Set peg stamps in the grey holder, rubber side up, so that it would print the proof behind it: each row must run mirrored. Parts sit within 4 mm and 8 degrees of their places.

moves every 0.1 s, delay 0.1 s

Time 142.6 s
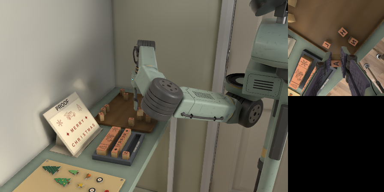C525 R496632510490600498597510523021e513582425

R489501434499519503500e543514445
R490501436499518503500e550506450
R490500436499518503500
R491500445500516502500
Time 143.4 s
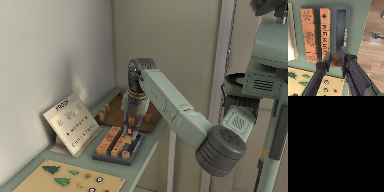C525 R489634463484599504596517476021e547599389

R499520496500501500500
R500518500
R500513501
R500506500
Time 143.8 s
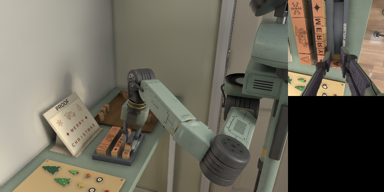C525 R489641461484599505595517474021e549604387

R500502500
hold
hold
R500502500
R500504499
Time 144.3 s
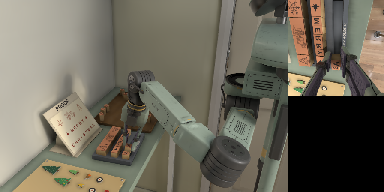C525 R489643461484599505595517475021e549605387

R501504499
R502503499
R501503500499500497500
R498505500498501493500
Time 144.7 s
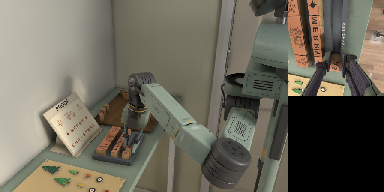C525 R489644461484599504595517475021e550606387

R496507499497501490500e487485507
R496506497497500491500e491477507
R497503498498499493500e493482506
R498501499499500496500
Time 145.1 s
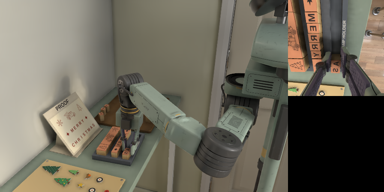C525 R487647460497600501596503473021e545600390

hold
hold
hold
R500500499500500500510
R500500499500500500507
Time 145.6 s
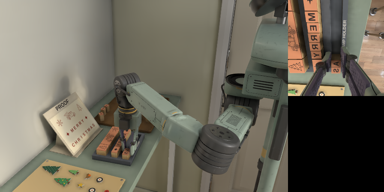C525 R487647460500600500596500473021e544599391

hold
hold
R500498501
R500493501
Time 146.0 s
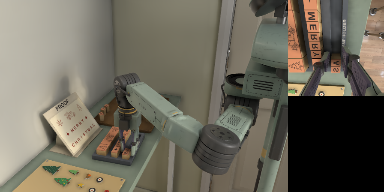C525 R487647460500600500596500473028e544599391

R500487501
R500481502e499484504
R499480508e499472507
R498480518500499500500e492472512
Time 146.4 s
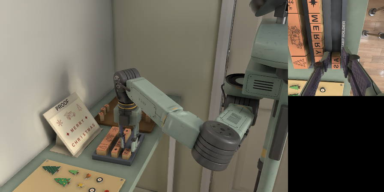C525 R487642460500600500596500473028e544595391

R497486529e481482517
R496493542500499500500e471488523
R495499551500499500500e465490529
R495500558500499500500e460495535
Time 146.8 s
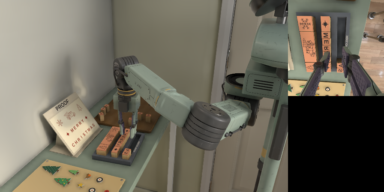C525 R486635473500600500597500475028e536586399

R495500563500498500500e457498542
R495501563
R495500564501499500500
R494500564501499501500
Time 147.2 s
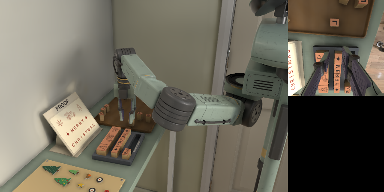C525 R484636499501600499597499477028e518583417

R494500563501498501500
R494500563
R494500564501499500500
R494500564501499501500
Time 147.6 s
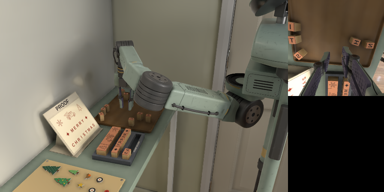C525 R481635527501600500598499479028e506581441

R494500564500498501500
R494500562
R494501558501499501500
R494501552501499501500
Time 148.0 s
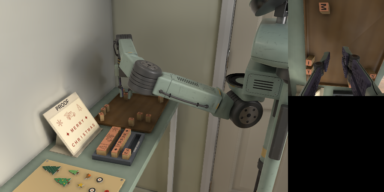C525 R479635555501600499598499481028e501582469

R495504542501499501500
R496509529501499501500
R497513518
R498512507
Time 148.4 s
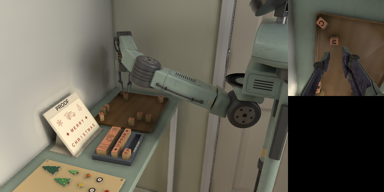C525 R478637574500600499598499483028e502585488

R499509502
hold
hold
hold
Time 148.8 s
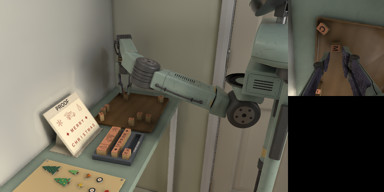C525 R477641576500600500598500483028e502587490

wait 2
R499505499
R499510499
R500514500
R500514500
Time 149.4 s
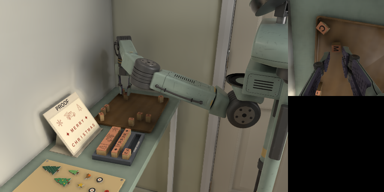C525 R477643576500600500598500483028e502588489

R500509500
R500504500500499500472
hold
hold
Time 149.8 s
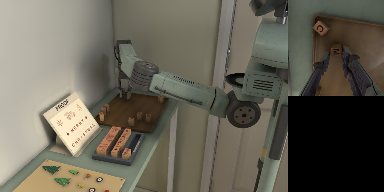C525 R477647576500600500599500483027e501589489

hold
hold
hold
R500499500
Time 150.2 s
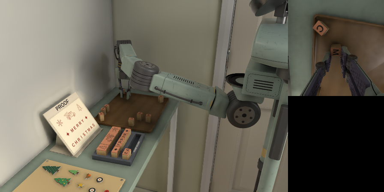C525 R477647576500600500599500483021e501589489

R500495500
R500489500
R500481500
R500475499
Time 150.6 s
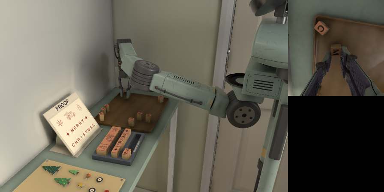C525 R477645576500600500599500483021e501588489

R500475496500498500500
R501478491500493499500
R502484480500484499500
R504492469500475499500
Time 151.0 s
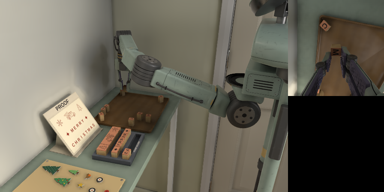C525 R477635574500600500599500488021e503583488

R505497455500464498500
R507499444501456496500
R508500437501451496500e503499432
R508500434501448496500e507505430
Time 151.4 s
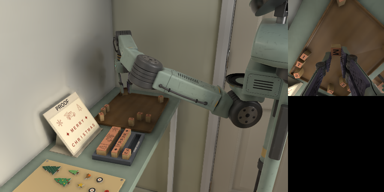C525 R479633559501600501596498529021e502578468

R508501434502448497500e512509430
R508500434502448497500e522502430
R508500434502447498500e529503432
R508500434502447498500e534506436
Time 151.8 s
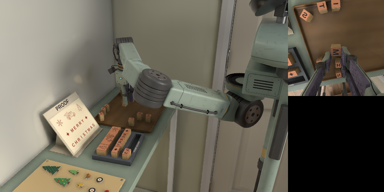C525 R483632527502600508538492592021e509580436

R507501434503447499500e542501439
R507500434503448500500e550492446
R507500433502447501500e551502449
R507500435502448501500e551507456
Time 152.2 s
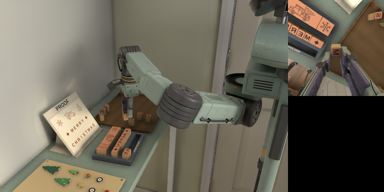C525 R486632498495599512461487591021e527580409

R506500443502455501500e549499468
R505501451501461501500e544493478
R504505464500471501500
R503510475500480501500
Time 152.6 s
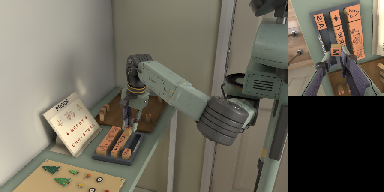C525 R489633472485599508412483544021e549580393

R501515486499489500500
R500519496
R499518499500499500500
R500513500
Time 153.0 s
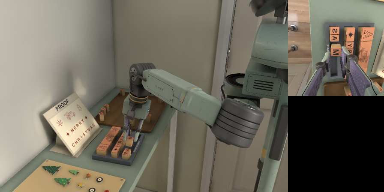C525 R490639465484599504405483526021e554581391

R501506500
hold
R500500500
hold
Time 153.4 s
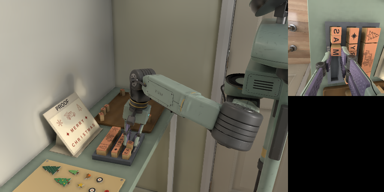C525 R490642465483598505405483525021e554582390

hold
R500502500
R500505500500501500500
R501504500
R502503499
R500503499499500497500
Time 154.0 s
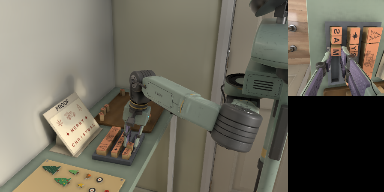C525 R490644465483599505405483526021e554583390

R498505499498500493500
R496507499497500490500
R496506498497500490500
R497504498498500494500
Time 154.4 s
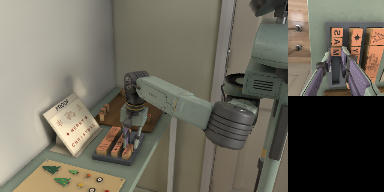C525 R489646465493600502404493527021e549582392

R498502499499500496500
hold
hold
hold
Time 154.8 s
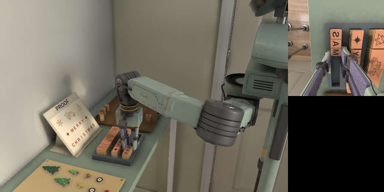C525 R488647465500600501404500527021e546582394

R500500499499500500510
R500500499499500500507
hold
hold
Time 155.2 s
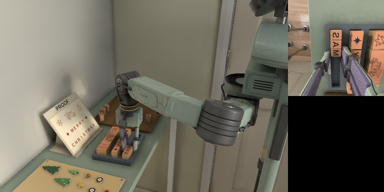C525 R488647464500600500404500527029e545582395

R500497500
R500492501
R499486501
R499480502
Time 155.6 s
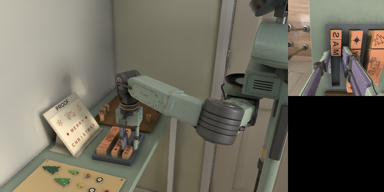C525 R488645464500600500404500527028e546581395

R496479508500500500496e494494505
R492482517e481505508
R486488528e469509516
R480495539e462503526
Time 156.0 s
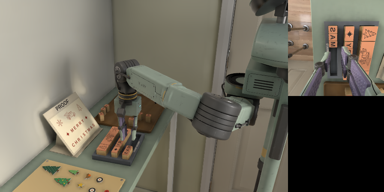C525 R487638467500600500404500527024e542580397

R476499549
R472500557
R471500559
R470500561
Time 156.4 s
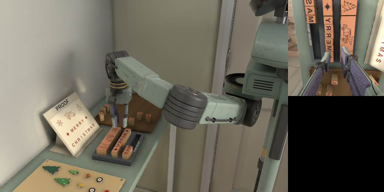C525 R476635488501600499404501527024e524580412

R471500559
R470500559501500501500
R472501557
R475501550
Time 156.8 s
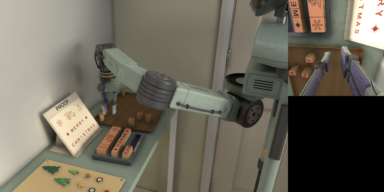C525 R465635512501600499404501527024e508580438

R480504540
R484509531
R489513518
R495512508
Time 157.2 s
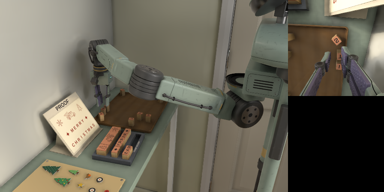C525 R455637533501600500404501527024e502582457

R498509502
hold
hold
hold
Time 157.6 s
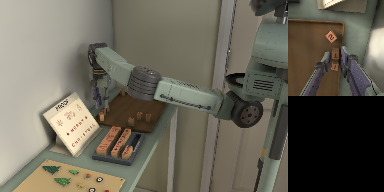C525 R453641536500600500404500527024e501584459

hold
hold
hold
R500500499
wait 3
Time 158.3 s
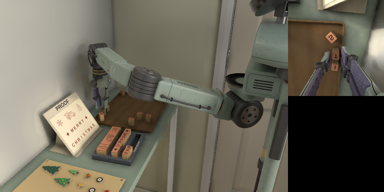C525 R453641535500600500404500527024e501584459

R500505501500501500500
R501510501
R501514501e497510499
R500513500
R500510500
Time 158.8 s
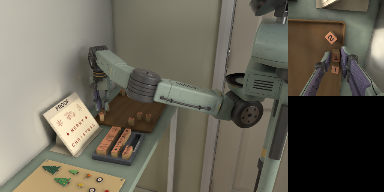C525 R453645536500600500404500528024e500587458

hold
R500501500
R500500500500500500476
hold
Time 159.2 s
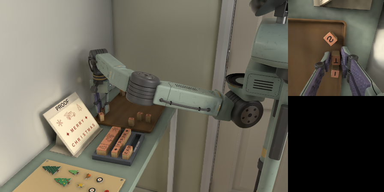C525 R453647536500600500404500528024e500588458

hold
hold
hold
hold
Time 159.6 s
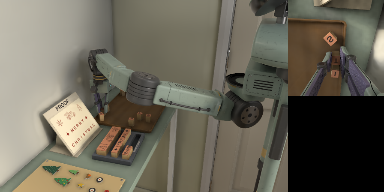C525 R453647536500600500404500528018e500588458

R500499500
R500495500
R500489500
R500481500
